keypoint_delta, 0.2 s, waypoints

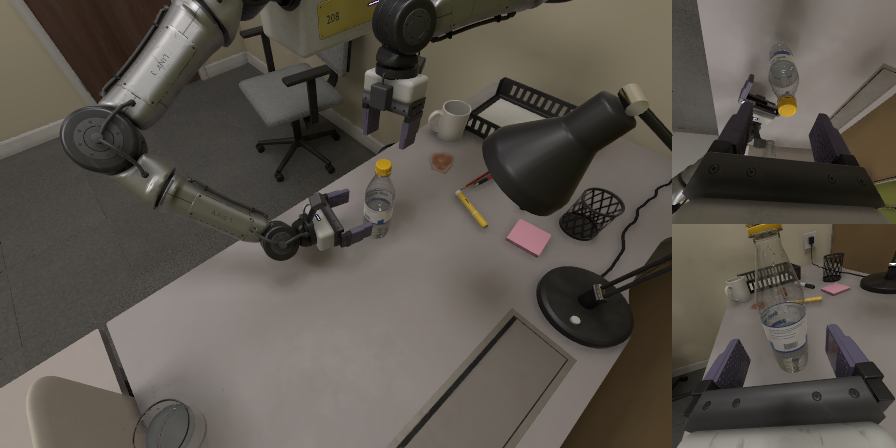R 25 535 425, 90 6 44, 44 0 -90, 94. L 87 367 480, -4 98 -20, 74 -11 -66, 70. Camera 633, -2 80 59, 100 3 0

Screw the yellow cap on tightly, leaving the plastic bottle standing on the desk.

R479474489496522500497522500 L506497531494486474494497471
